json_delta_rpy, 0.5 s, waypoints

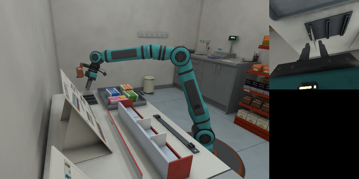R 605 -649 76, 33 -13 -94, 36 93 0, 30. Base. Camera 1144 365 455, -67 -67 -33, -72 70 3

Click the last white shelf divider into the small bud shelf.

{"arm": {"position": {"x": 0.2, "y": -0.4, "z": -16.9}, "rotation": {"roll": -0.1, "pitch": 0.0, "yaw": 0.0}, "grip": 0.00}, "base": {"forward": 0.0, "left": 0.3, "turn_left": 0.0}}
